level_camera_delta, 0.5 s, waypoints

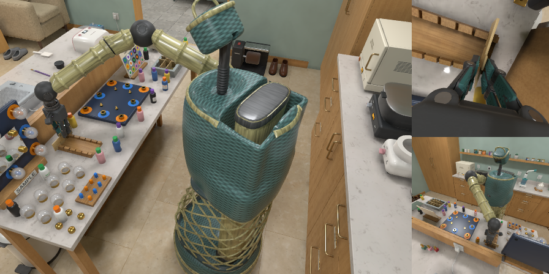R -660 959 1000, 0 100 0, -96 0 29, 16. Base. Camera 1015, 2 70 71, 100 -2 0

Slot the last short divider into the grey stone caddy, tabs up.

R500503500500500500484 B500500500
